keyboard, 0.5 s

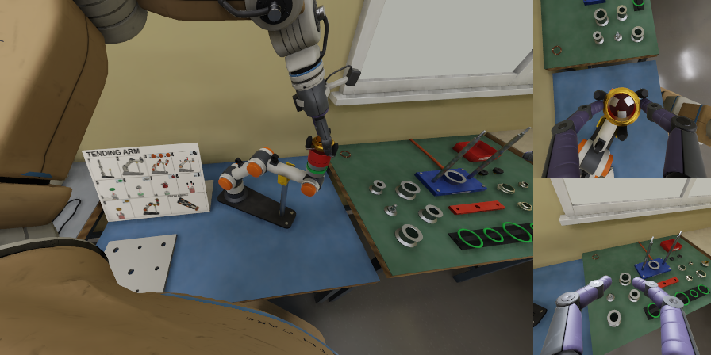R 519 216 247, 21 51 83, 97 1 -24, 29, tips 0 -23 146, 0 23 147. L 138 256 358, 41 91 2, 3 0 -100, 51, tips 0 33 146, 0 -34 146. Base. Head 24 47. Camera 665, 0 73 68, 100 0 0

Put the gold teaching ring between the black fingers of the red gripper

L> f1 z13 thumb 0 19 2 index 0 -23 3
